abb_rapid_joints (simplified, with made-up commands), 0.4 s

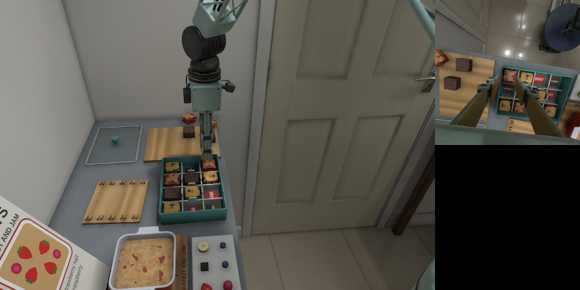R joints 52 41 106 1 34 126, 499 -592 95, 0 1 -100, -3 100 1, 47. Torso joints 171. Camera 534 184 677, -7 -80 -59, -100 9 0
MoveAbsJ [51.8,40.9,105.6,0.7,33.6,126.1], v10, fine, tool0;
g_MoveTo 47.0;
Set_torso [171.4];

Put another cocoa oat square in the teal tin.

MoveAbsJ [56.4,45.3,95.6,0.1,39.1,121.4], v300, fine, tool0;
